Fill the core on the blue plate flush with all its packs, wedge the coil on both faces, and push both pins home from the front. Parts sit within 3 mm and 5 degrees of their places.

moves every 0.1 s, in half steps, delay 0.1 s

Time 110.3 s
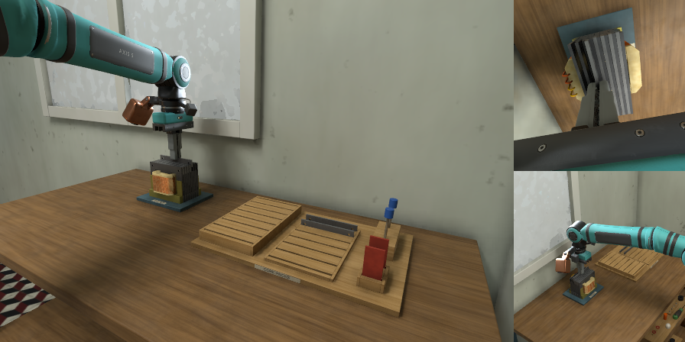C516 R442555462500600500451500413003

hold
hold
hold
R499496498500500500517
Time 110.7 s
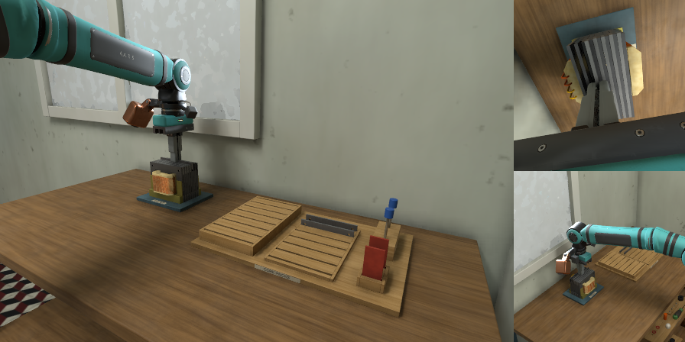C516 R442556462500600500451500413003

hold
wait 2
R498496497
R504484495
R515472487
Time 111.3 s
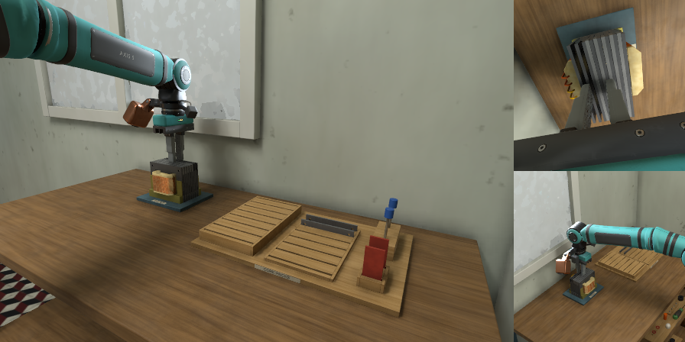C516 R442556462500600500451500413020

R547472469
R579484452
R603496437
R610504434
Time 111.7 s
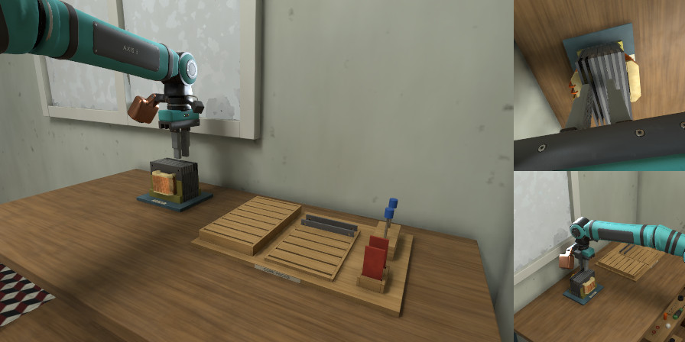C516 R450552458500600500451500413020

R612510433
R612514433
R609518433
R609520433
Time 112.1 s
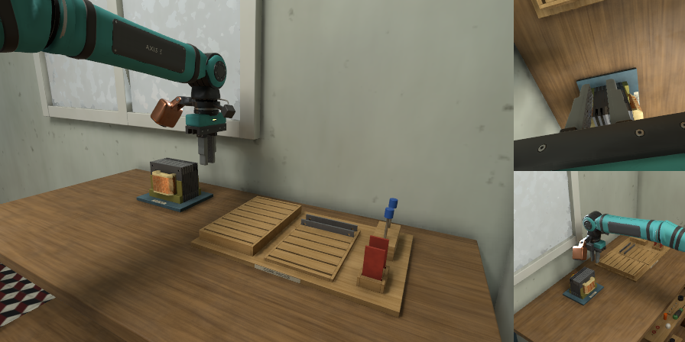C516 R470554447499600500451500413020

R609522433
R609522433
R609522433
R610522434
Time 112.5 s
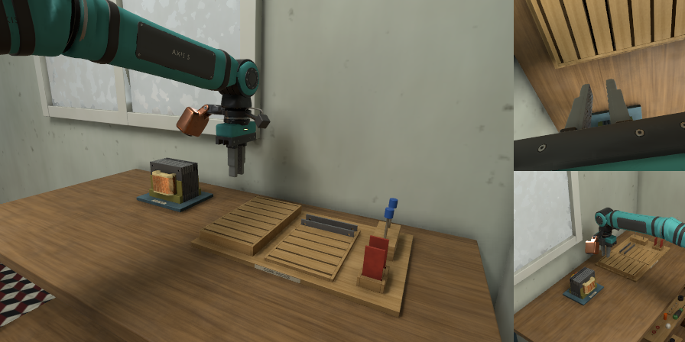C516 R490559435499600500451500413020

R610522434
R610522434
R609522433
R609522433
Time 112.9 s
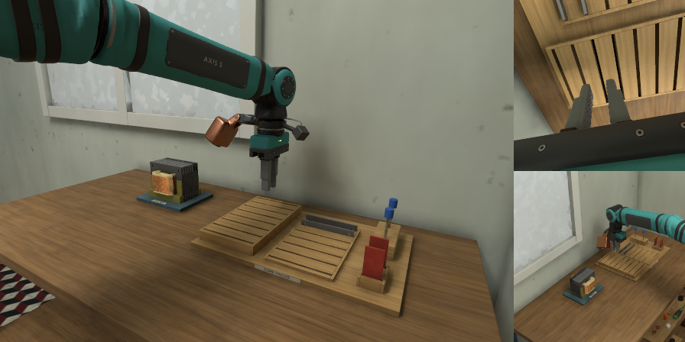C516 R510563423499600500451500413020

R610524434
R607524437
R591528445
R568534457
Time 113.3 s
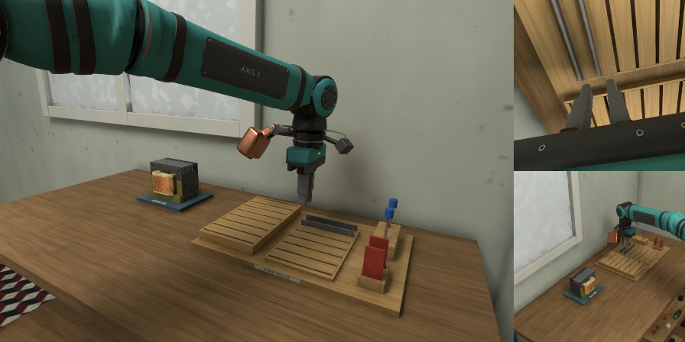C516 R531568412499600500451500413020

R539528475
R516522488
R502510496
hold
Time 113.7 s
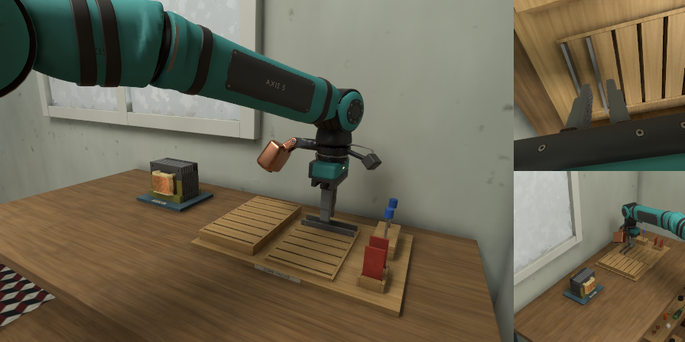C516 R540574406499600500451500413020

hold
hold
R499506498
R499514498
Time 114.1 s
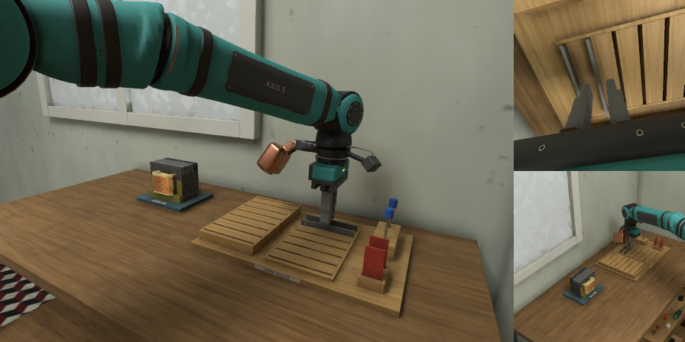C516 R540574406500600500451500413020

R499520498
R497518500
R497510500
hold
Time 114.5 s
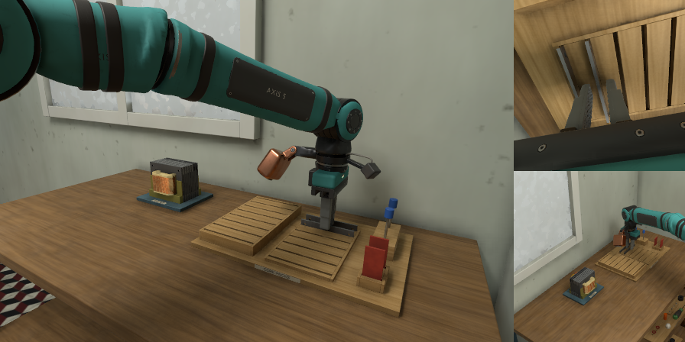C516 R540578406500600500451500413020

hold
R499496498502500499480
hold
hold
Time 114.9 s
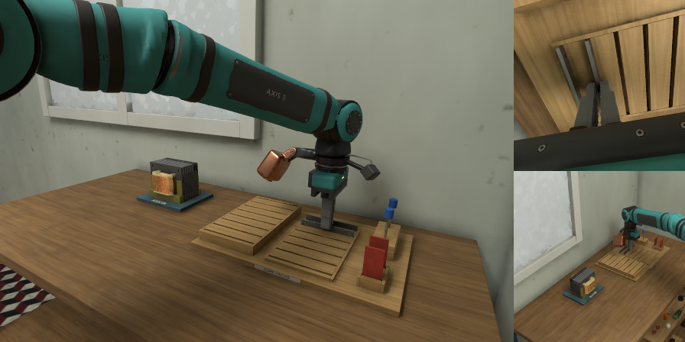C516 R540579406500600500451500413003

hold
R499494498
R499480498
R496462501
R481432508
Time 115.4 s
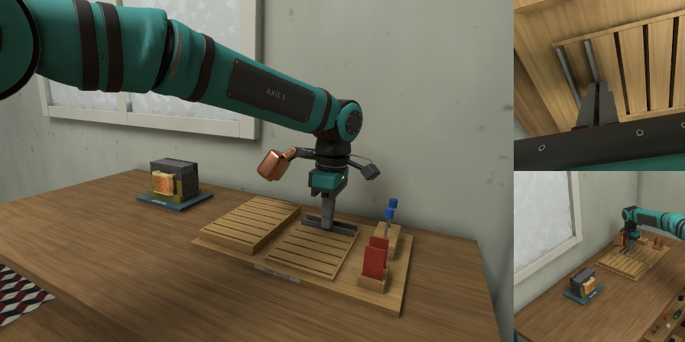C516 R540578406500600500451500413003

R461414520
R433418537
R411438551
R397458558
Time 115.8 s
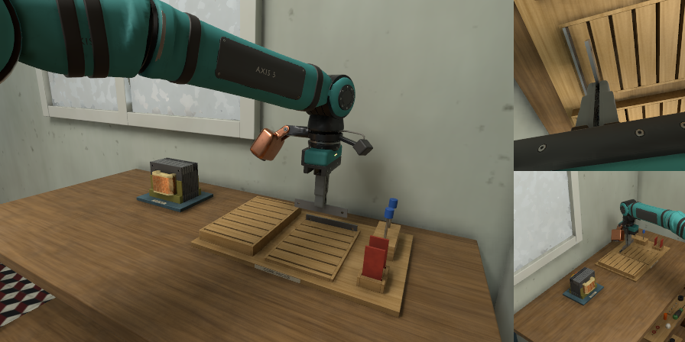C516 R535565410500600500451501413003

R392464562
R392466562
R392464562
R392466562
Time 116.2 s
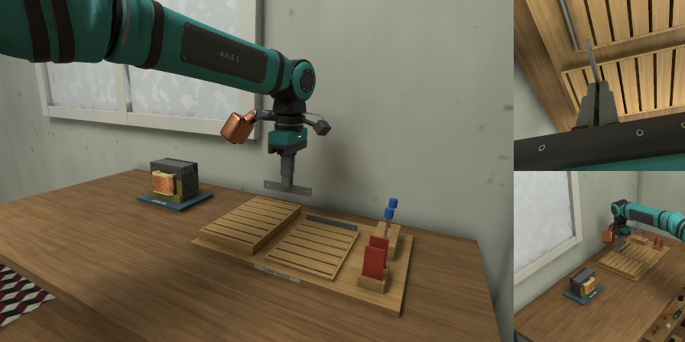C516 R516559421501600500451500413003

R390466563
R391466565
R391466565
R393468563
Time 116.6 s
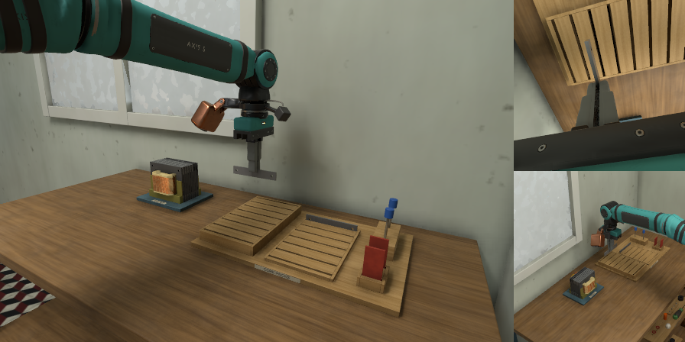C516 R497553432501600500451500413003

R392470562
R392472562
R390476563
R390482566
